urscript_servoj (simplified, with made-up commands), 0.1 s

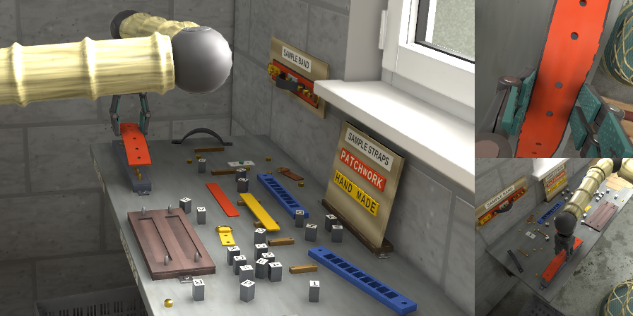R joints 95 21 87 113 -85 -87 10, 589 105 105, -1 0 -100, -99 15 1, 51. Torso joints 486. Camera 88 -1552 612, 41 86 -32, 91 -42 4
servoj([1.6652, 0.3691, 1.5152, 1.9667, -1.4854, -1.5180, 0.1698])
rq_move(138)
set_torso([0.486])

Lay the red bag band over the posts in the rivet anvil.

servoj([1.6605, 0.3664, 1.5075, 1.9639, -1.4924, -1.5102, 0.1694])
rq_move(143)
